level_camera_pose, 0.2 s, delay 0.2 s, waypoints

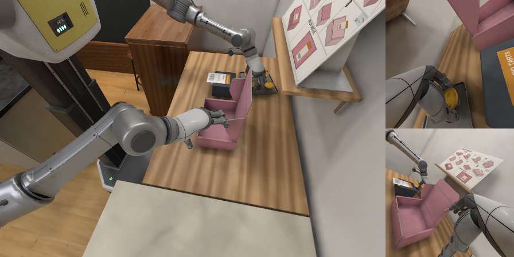R 23 442 305, 33 93 19, 80 -38 46, 104, tips 9 -10 133, 25 113 135, 6 113 135, -12 113 131. L 296 623 727, 14 99 4, -43 3 90, 54, tips 13 -14 134, 25 -82 135, 7 -88 135, -11 -81 132. Base. Camera 1478, -2 81 58, 100 3 0
R506610326533593519580462546104t500500500i500500500m500500500r500500500 L574656432514599504457503590054t500500500i500500500m500500500r500500500 B500500500

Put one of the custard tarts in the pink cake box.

Rt500500501i501500500 L566640431514599504457503590039t500493499i500503500m500502500r500502499
